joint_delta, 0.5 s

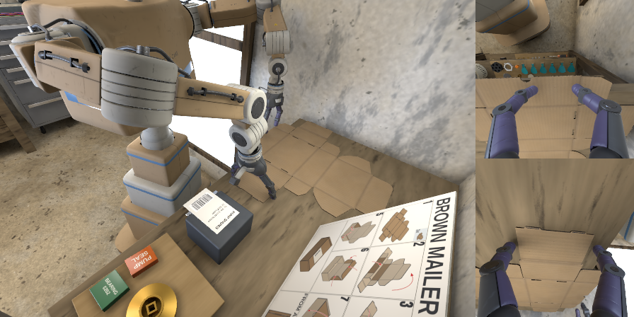R joints 100 21 -115 91 -52 8 -1, 440 -127 856, 7 25 -97, -96 28 0, 126, tips 0 -73 145, 0 72 146. L joints 106 21 -117 98 -64 6 57, 421 190 873, 8 -2 -100, 34 94 0, 56, tips 0 37 146, 0 -36 147. Torso joints 478. Base. Camera 526 -590 1357, -22 73 -65, 94 34 7

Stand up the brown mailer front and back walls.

R523552533542502501530478t500515501i500486500 L500500500501500499501501t500501500i500499500 B500500500
